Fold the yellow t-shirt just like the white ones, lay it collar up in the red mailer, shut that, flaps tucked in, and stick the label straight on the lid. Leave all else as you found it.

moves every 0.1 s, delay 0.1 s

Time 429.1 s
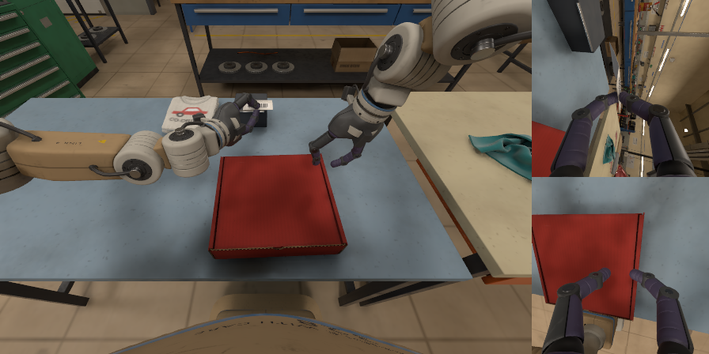C552 R529585325480597513598520504028t500477646i500521647e584494284 L489575358548519586501402522000t500504645i500492646e396550296 E500552

L509499473498499500500
L509499473
L509500474
L508500476499500499500
L508500475
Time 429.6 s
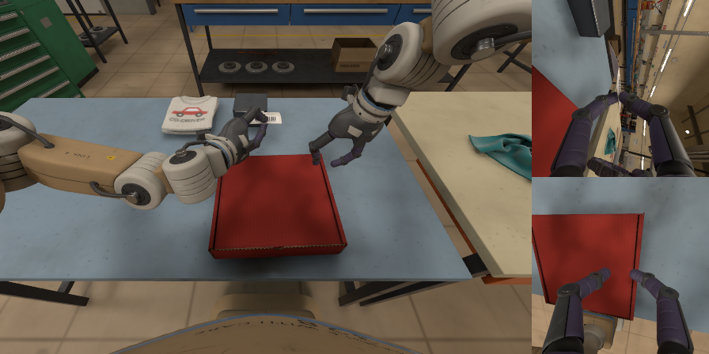C552 R529586325480597513598520504028t500477646i500521647e584494284 L494576343547522585500403525000t500504645i500492646e401550298 E500552

L507501476499499500500e530477510
L507502477499499500500e543461511
L506503479499500500500e555446507
L504503480499499501500t500493497i500513494e559442499
L502501483e540456494
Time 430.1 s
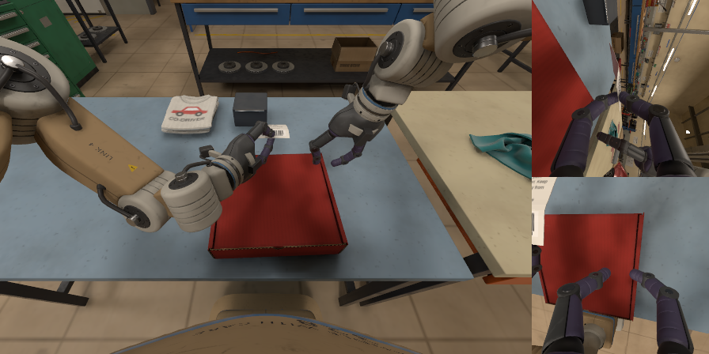C552 R529585325480597513598520504028t500477646i500521647e584494284 L497577334548524585500404527000t500505645i500492646e426526302 E500552

L501502484e521475495
L500501489499499500500e505495497
Le496505501
hold
hold
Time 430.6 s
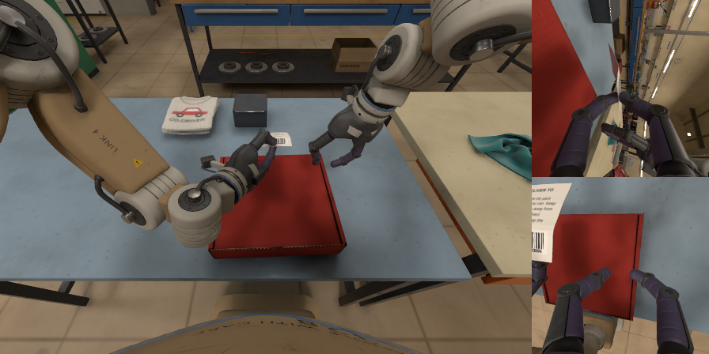C552 R529586325480597513598520504028t500477646i500521647e584494284 L498578330546524585500404527000t500505645i500492646e432519300 E500552

hold
hold
hold
L498500497e498501500
Le498501500
L499499498
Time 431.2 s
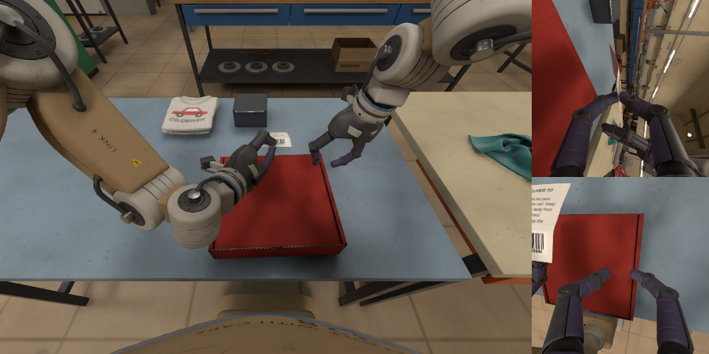C552 R529586325480597513598520504028t500477646i500521647e584494284 L497578330546525585500404528000t500505645i500492646e433519300 E500552

hold
hold
B496500500
B483499500
B469499499
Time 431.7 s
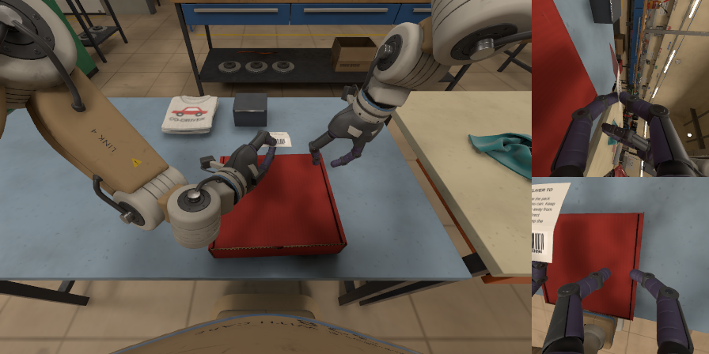C552 R529586324480597513598520503028t500477646i500521647e584494282 L498578329546525585500404528000t500505645i500492646e432519298 E500552

B462499499
B465499500
B476500500
hold
hold
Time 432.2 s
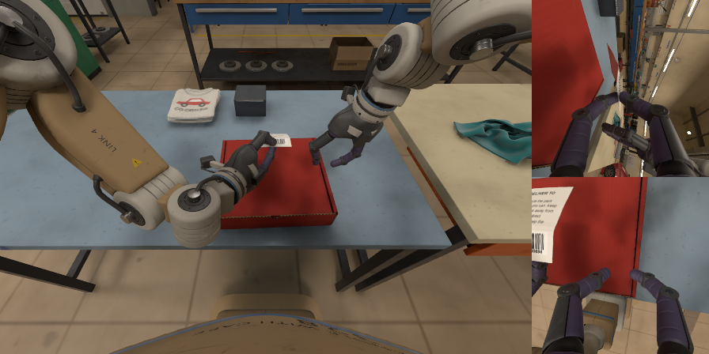C552 R529586326479597514598520504028t500477646i500521647e583494286 L497578331546524585500404527000t500505645i500492646e431520302 E500552

hold
hold
hold
hold
hold
